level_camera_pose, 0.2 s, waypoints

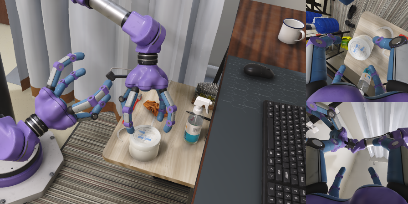R -112 590 764, 66 -34 67, -48 -88 2, 129, tips 0 -74 179, 74 0 179, 0 74 179, -74 0 179. L 52 732 753, 6 89 -45, -79 32 52, 130, tips 0 75 179, 75 0 179, 0 -74 179, -75 0 179. Camera 849, 6 65 76, 100 -10 0
R472648441566466567452412502129t500500500i500500500m500500500r500500500 L513683438506589455421532552130t500500500i500500500m500500500r500500500

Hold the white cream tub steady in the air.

R466648440566466567452412503129 L513687436507589455421532552130m500501500
